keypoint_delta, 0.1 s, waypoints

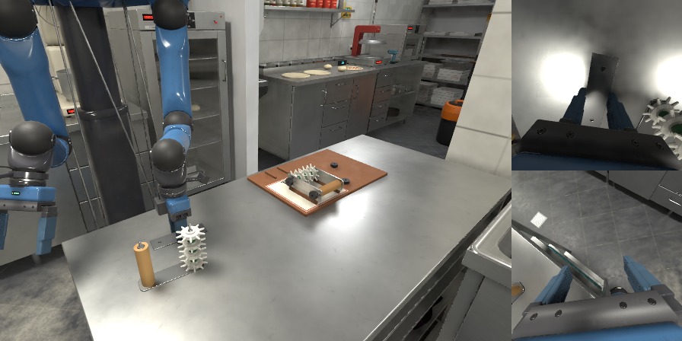R -480 412 471, -5 85 -53, -100 0 9, 94. L -199 496 621, 0 100 0, 53 0 -85, 40. Base. Camera 509, 0 45 89, 100 -1 0

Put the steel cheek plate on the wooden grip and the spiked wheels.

R500500500 L500483500497500506503501494 B500499500
